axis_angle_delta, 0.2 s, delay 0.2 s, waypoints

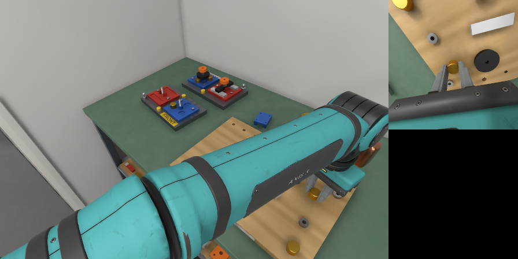R 736 -30 59, 0 0 -100, 8 100 0, 24. Camera 359 -127 560, 38 63 -68, 81 -58 -8

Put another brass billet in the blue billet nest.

position: -0.2 5.6 2.1; rotation: -0.47 -0.28 -0.84 0.5; gripper: 0.0
